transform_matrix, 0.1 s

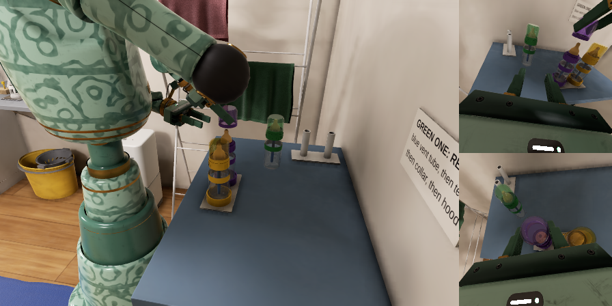R 345 -138 213, 67 -13 -73, -19 -98 0, 49. L 306 47 122, 75 -64 -17, -65 -76 0, 40. Base. Camera 166 -850 502, 22 85 -48, 97 -24 2
right matrix: 0.715 -0.194 0.671 0.345 -0.142 -0.981 -0.133 -0.138 0.684 0.000 -0.729 0.213; gripper: 0.049
left matrix: 0.131 -0.647 0.751 0.306 -0.106 -0.762 -0.639 0.047 0.986 0.004 -0.168 0.122; gripper: 0.040
base: 0.000 0.000 0.000

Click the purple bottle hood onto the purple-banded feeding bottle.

right matrix: 0.719 -0.202 0.665 0.340 -0.145 -0.979 -0.141 -0.143 0.680 0.005 -0.734 0.211; gripper: 0.046
left matrix: 0.131 -0.647 0.751 0.306 -0.105 -0.763 -0.638 0.048 0.986 0.004 -0.168 0.122
